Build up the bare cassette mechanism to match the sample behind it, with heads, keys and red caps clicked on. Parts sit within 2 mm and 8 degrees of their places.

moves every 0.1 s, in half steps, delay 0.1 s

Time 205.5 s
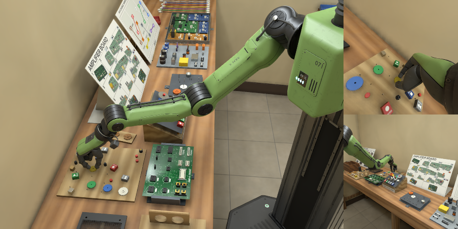C539 R423712443500600500400500495005t515533624i516561625m507544575r490540566e517664469

hold
hold
Rt500505500i500496500
hold
Rt500506500i500495500
Rt500505500i501495500
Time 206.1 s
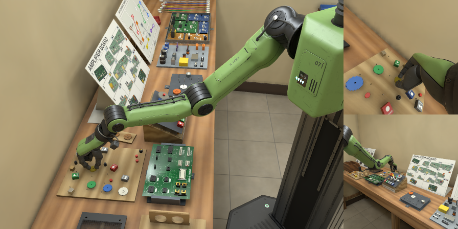C539 R423712443500600500400500495001t515536625i516559626m507544575r490540566e517664469

Rt500502499i500498499
Rt500507497i501493497m500500498r500500499
Rt501512495i502488495m500500497r500500497
Rt502515495i503486495
R500502500m500500497r500500497
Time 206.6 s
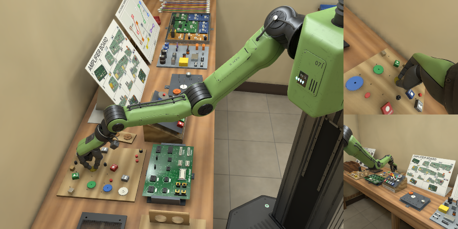C539 R423712443500600500400500495000t515537624i516558625m507544573r490540565e517664469

Rm500500497r500500497
Rm500500497
Rm500500497r500500497
hold
Rm500500497r500501497
R499500498
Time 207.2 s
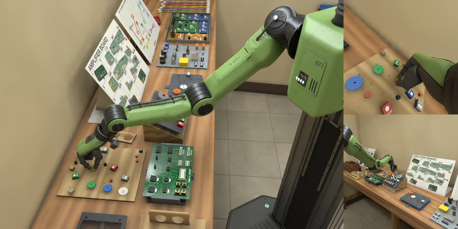C539 R423712443500600500400500495000t515537624i517558626m507544568r490540559e517664470

R501496497m500500497r500501498
R501488497
R500480500m500500497r500501498
R499466503500502500500
R503452505500504500500
